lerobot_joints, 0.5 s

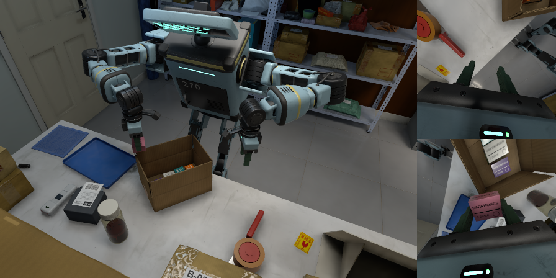R joints 124 23 -96 91 -82 89 -61, 517 -87 1006, 1 -1 -100, 78 63 0, 59. L joints 148 64 -121 119 -77 84 -10, 422 324 1011, 0 0 -100, -87 -49 0, 50. Torso joints 431. Base. Camera 1123 463 1729, -69 -28 -67, -40 92 2
{"right_j1.pos": 124.2, "right_j2.pos": 23.3, "right_j3.pos": -95.6, "right_j4.pos": 91.3, "right_j5.pos": -81.7, "right_j6.pos": 88.8, "right_j7.pos": -61.3, "right_grip.pos": 54, "left_j1.pos": 148.3, "left_j2.pos": 64.4, "left_j3.pos": -120.8, "left_j4.pos": 119.2, "left_j5.pos": -77.2, "left_j6.pos": 83.8, "left_j7.pos": -10.4, "left_grip.pos": 46, "t1.pos": 430.5, "forward.pos": 0.0, "left.pos": 0.0, "turn_left.pos": 0.0}

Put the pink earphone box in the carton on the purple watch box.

{"right_j1.pos": 123.2, "right_j2.pos": 8.3, "right_j3.pos": -93.8, "right_j4.pos": 75.9, "right_j5.pos": -82.1, "right_j6.pos": 89.9, "right_j7.pos": -73.1, "right_grip.pos": 52, "left_j1.pos": 148.3, "left_j2.pos": 64.3, "left_j3.pos": -120.8, "left_j4.pos": 119.2, "left_j5.pos": -77.2, "left_j6.pos": 83.8, "left_j7.pos": -10.4, "left_grip.pos": 46, "t1.pos": 430.6, "forward.pos": -0.2, "left.pos": -0.2, "turn_left.pos": 0.0}
